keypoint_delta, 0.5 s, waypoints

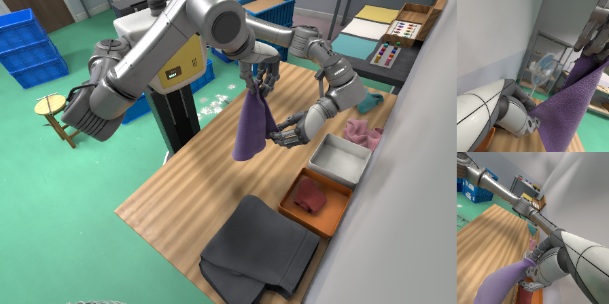R 44 359 488, 0 100 0, 78 0 63, 0, tips 18 47 133, 26 62 135, 6 59 135, -12 55 131. L 103 522 483, -80 56 23, 27 0 96, 0, tips 17 -42 133, 24 -58 134, 6 -55 136, -11 -53 132. Base. Camera 1601, -5 78 63, 100 7 0

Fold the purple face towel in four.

R500500500t501513495i498491497m500496498r500500500 L500501500t501486495i499504499m500507497r500501500 B500500500
